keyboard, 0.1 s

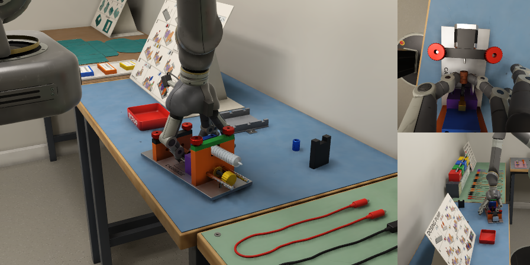R -34 452 991, -11 98 15, 80 0 61, 12, tips 0 -19 175, 30 106 171, 0 17 177, -30 106 171. Camera 494, -1 38 92, 100 2 0

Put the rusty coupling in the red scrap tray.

> x12 index 0 -1 1 ring 0 -1 1
